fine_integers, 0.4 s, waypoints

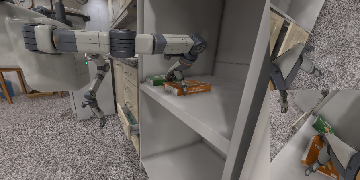R 551 -27 778, 10 5 -99, -32 95 1, 96, tips 15 -27 114, 21 118 117, 4 118 119, -12 117 115, -28 113 96. L 37 200 437, -40 8 -91, -90 14 41, 96, tips 15 12 123, 21 -106 124, 4 -106 125, -13 -107 122, -28 -104 102. Camera 378 -612 959, -4 95 -31, 100 3 -3
55072,-2713,77841,-4973,29979,461,9600,1529,-2706,11416,2103,11841,11658,410,11773,11865,-1241,11733,11523,-2848,11277,9621,3713,19978,43685,18431,-21618,-4812,9600,1506,1199,12309,2109,-10568,12423,399,-10621,12529,-1253,-10690,12154,-2814,-10438,10222

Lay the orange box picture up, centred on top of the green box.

55081,-2743,77799,-4970,29982,446,9600,1514,-2420,11593,2104,11619,11755,413,11323,12109,-1240,11187,11867,-2850,10920,9924,3723,19976,43712,18430,-21618,-4813,9600,1506,1197,12309,2109,-10565,12424,399,-10619,12530,-1253,-10690,12154,-2814,-10437,10222
